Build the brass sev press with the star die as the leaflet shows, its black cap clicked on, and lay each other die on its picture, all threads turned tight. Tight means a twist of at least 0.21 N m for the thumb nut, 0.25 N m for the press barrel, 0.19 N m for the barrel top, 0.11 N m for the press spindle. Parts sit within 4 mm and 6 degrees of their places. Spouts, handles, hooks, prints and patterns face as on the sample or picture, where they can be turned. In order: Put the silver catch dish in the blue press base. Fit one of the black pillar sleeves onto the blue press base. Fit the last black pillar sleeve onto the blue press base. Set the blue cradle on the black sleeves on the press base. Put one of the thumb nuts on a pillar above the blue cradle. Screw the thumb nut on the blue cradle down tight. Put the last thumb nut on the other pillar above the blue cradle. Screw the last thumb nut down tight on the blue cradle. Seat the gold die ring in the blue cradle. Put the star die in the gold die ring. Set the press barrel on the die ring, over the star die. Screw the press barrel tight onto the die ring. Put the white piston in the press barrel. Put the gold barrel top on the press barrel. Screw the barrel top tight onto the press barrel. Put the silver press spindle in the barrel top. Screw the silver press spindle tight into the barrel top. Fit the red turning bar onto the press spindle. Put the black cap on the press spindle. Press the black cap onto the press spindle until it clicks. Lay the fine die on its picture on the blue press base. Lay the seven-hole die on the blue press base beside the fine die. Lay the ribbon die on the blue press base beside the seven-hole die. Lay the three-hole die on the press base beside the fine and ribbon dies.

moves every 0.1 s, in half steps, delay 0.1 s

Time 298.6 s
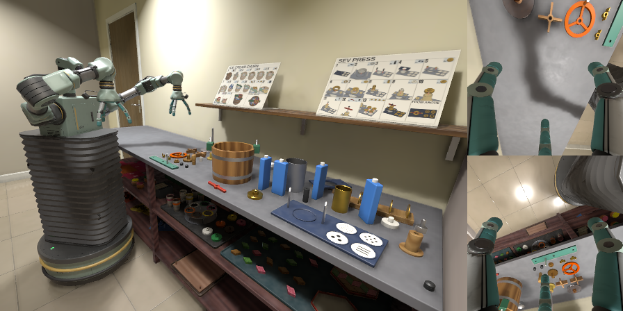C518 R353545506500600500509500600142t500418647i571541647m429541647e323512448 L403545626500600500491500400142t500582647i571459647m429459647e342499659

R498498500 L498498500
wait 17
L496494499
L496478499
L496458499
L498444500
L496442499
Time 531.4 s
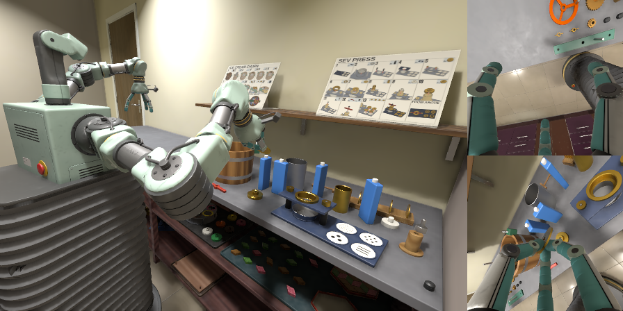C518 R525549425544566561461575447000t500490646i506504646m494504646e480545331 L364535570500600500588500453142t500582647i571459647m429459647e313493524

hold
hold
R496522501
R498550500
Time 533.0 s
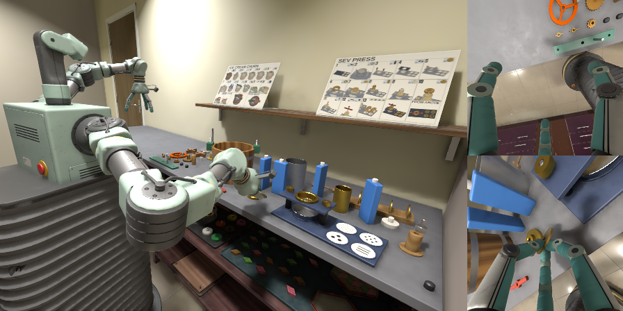C518 R526593425543566561462575446000t500490646i506504646m494504646e472555325 L364535569500600500588500453142t500582647i571459647m429459647e313493524

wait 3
R501514504505502497500
R504532507509502494500
R504542507509502496500
R503536503507500496500
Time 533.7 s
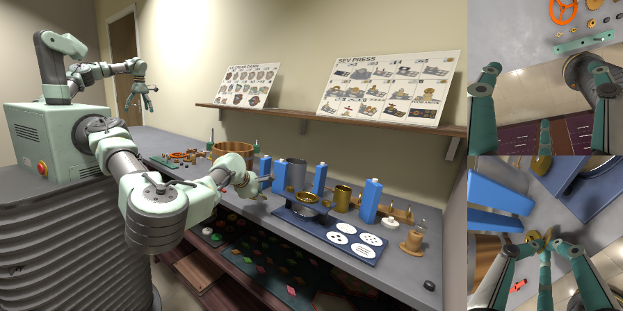C518 R527596426545563563463577449000t500490646i506504646m494504646e472556325 L364535569500600500588500453142t500582647i571459647m429459647e313493524

R500522500
hold
hold
hold
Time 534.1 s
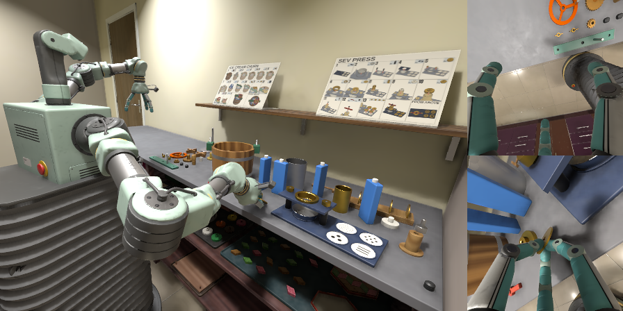C518 R527600427546561564464579451000t500490646i506504646m494504646e471559325 L365535569500600500588500453142t500582647i571459647m429459647e313493524

Rt500510495i489493493m511493493
Rt500503499i496498498m504498498
Rt500499500i501500500m499500500
Rt500498500i502501500m498501500
Rt500497499i503501499m497501499
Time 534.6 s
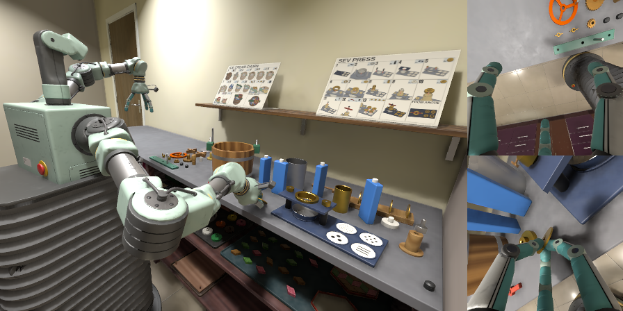C518 R527600427546561564463579451002t500489647i506505646m493505646e471559325 L364535569500600500588500453142t500582647i571459647m429459647e313493524

Rt500496499i504502499m497502499
Rt500489499i513507500m488506500
Rt500481500i519510501m482510501
Rt500485500m483509501
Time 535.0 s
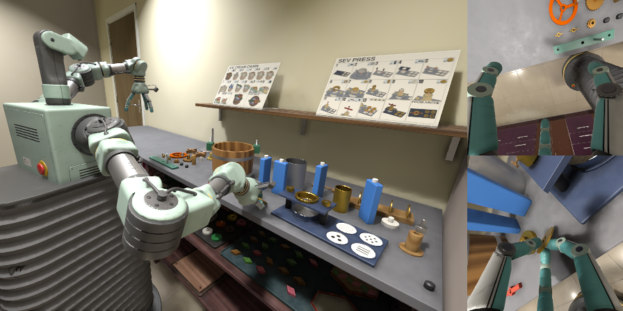C518 R527600427546561564463579451013t500483646i511507645m489507645e471559325 L364535569500600500588500453142t500582647i571459647m429459647e313493524

Rm489506501
hold
hold
hold
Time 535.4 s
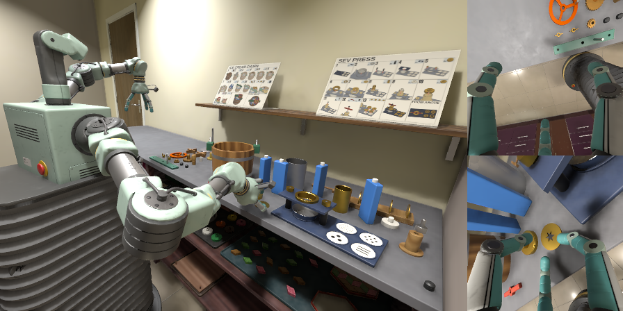C518 R527600427546561564463579451047t500468646i527515646m473516646e471559325 L364535569500600500588500453142t500582647i571459647m429459647e313493524

R495498497
R493502495
R492504492
R492506490
R489504486
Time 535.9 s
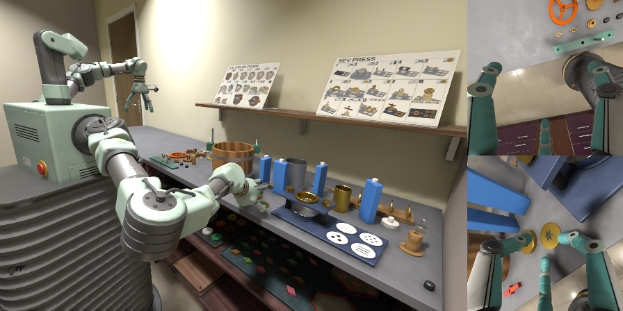C518 R527601426546561564463579451047t500468646i527516646m473516647e470559324 L364535569500600500588500453142t500582647i571459647m429459647e313493524

R489504486
R486502485
R488498484498500500500
R492494492493500504500
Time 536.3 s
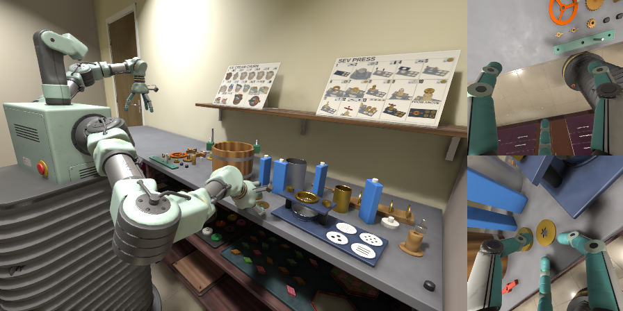C518 R525602424546561564463579451047t500468646i527516646m473516647e468560323 L364535569500600500588500453142t500582647i571459647m429459647e313493524

R498490498488500509500
R504486507479500515500
R508484510471500519500
R509482514466500522500
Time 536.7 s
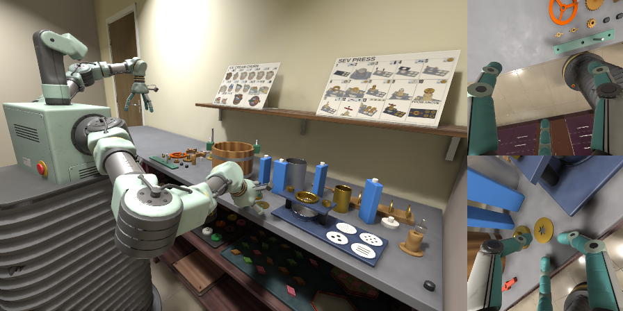C518 R525602423543567560460574446047t500468646i527516646m473516647e470556324 L364535569500600500588500453142t500582647i571459647m429459647e313493524

R510480516464500524500
R508478517463500527500
R510478516463500527500
R510480516461500527500
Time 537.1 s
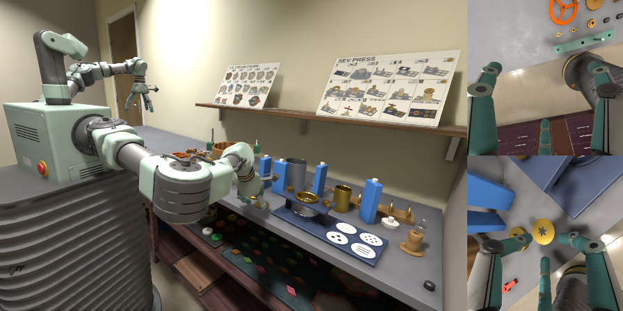C518 R526599425532584545451555432048t500468646i528516646m473516647e482546333 L365535569500600500588500453142t500582647i571459647m429459647e313493524

R510480518461498525500
R508480519461498527500
R508480517462498525500
R507482515464500524500
